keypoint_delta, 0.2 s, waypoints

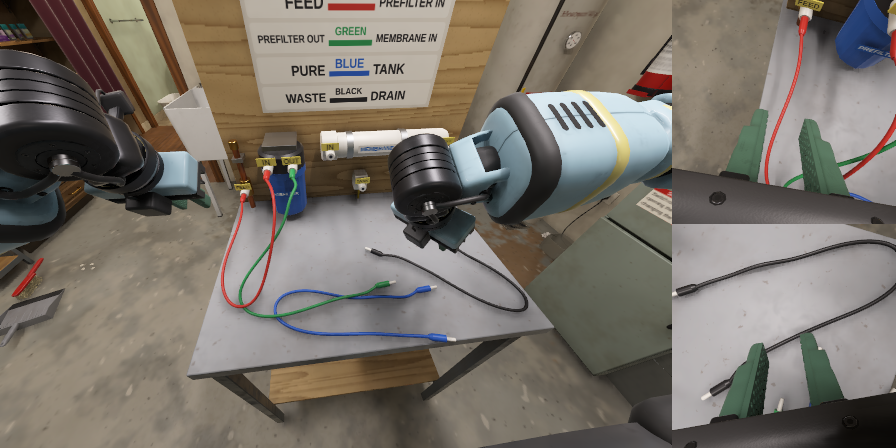R 187 310 290, 43 84 33, 65 -3 -76, 28. L -244 232 304, -8 81 58, 99 1 12, 28. Base. Head -7 43. Camera 441, 0 68 73, 100 0 0

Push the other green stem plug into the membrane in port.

R406529501545495472511498444 L421504443500501499500501499 B500500500 E501500
